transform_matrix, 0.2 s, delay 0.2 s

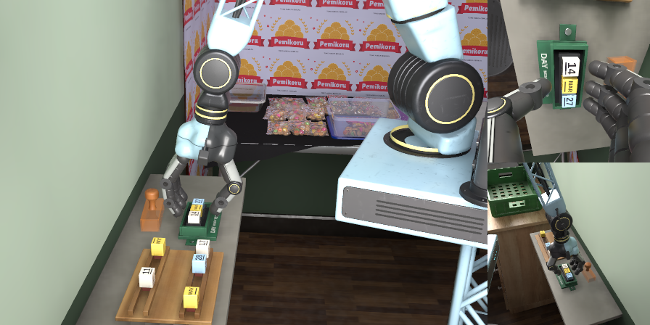R 463 166 54, 14 3 -99, 94 31 14, 46, tips 0 -37 175, 30 35 178, 0 32 179, -30 35 178. Camera -30 1165 599, 34 -86 -38, -93 -38 2
matrix: -0.307 0.941 0.140 0.463 0.952 0.306 0.026 0.166 -0.018 0.141 -0.990 0.054; gripper: 0.046; thumb: 0.000 -0.037 0.175; index: 0.030 0.035 0.178; middle: 0.000 0.032 0.179; ring: -0.030 0.035 0.178

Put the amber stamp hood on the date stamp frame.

matrix: -0.307 0.941 0.140 0.463 0.952 0.306 0.026 0.167 -0.018 0.142 -0.990 0.056; gripper: 0.048; thumb: 0.000 -0.037 0.176; middle: 0.000 0.035 0.178
